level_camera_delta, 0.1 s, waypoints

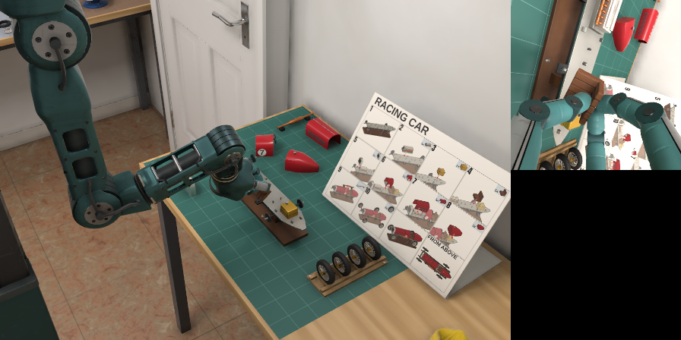R -5 851 1019, 49 64 59, 68 -70 20, 5, tips 0 -14 152, 8 4 151, -8 5 151. Base. Camera 997, -1 62 78, 100 2 0

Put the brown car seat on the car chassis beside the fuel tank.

R518501501501553535495t500511495i497492497m502492497 B500500500
